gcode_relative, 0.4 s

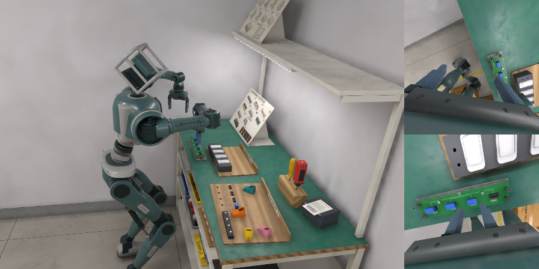R 402 44 84, 0 0 -100, -17 -99 0, 38. L 336 265 212, 0 0 -100, 72 -70 0, 110. Base. Camera -267 -1709 997, 33 84 -42, 94 -35 5

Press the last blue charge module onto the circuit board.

T1 G91 G1 X0.2 Y-0.2 Z3.2
T2 G91 G1 X0.2 Y-4.2 Z0.6
